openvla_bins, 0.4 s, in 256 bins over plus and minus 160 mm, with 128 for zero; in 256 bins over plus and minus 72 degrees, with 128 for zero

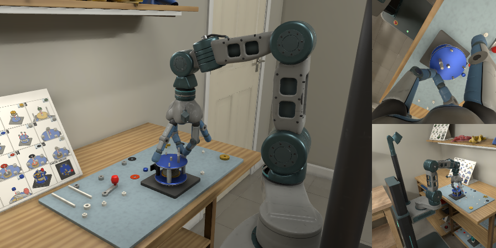R -7 77 987, -2 95 33, -71 -24 66, 0, tips 0 -7 157, 112 0 148, 0 9 157, -112 0 148. Base. Camera 507, 2 -95 -32

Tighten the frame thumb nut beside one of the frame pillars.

128 127 128 126 191 150 0 128 124 130 128 128 128 128 132 131 128 128 128 128 128 128
